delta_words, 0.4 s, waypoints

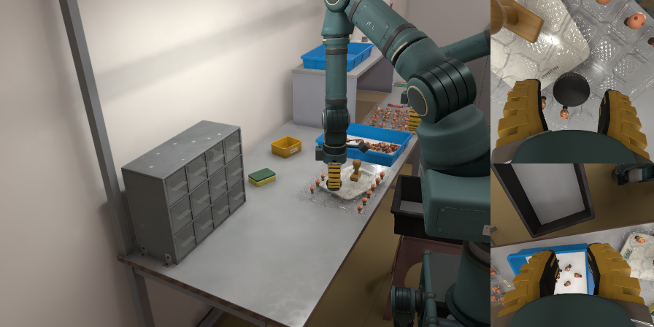R 530 582 1351, 0 100 0, -53 0 -85, 37. L 227 670 1171, 0 100 -1, -16 -1 -99, 66. Camera 741, -3 45 89, 100 7 0

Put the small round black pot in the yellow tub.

R right 0 close 1 L down 12 tipaway 0 close 1
